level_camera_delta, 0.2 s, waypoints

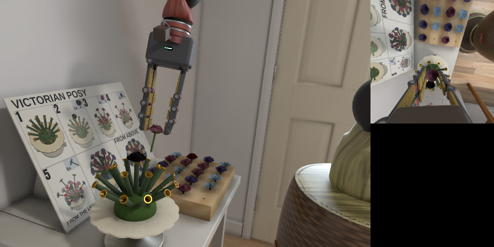R -47 156 598, -13 98 -17, 97 9 -21, 35. Base. Camera 390, 2 25 97, 100 -7 0

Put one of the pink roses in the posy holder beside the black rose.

R497507496498498501496 B500500500
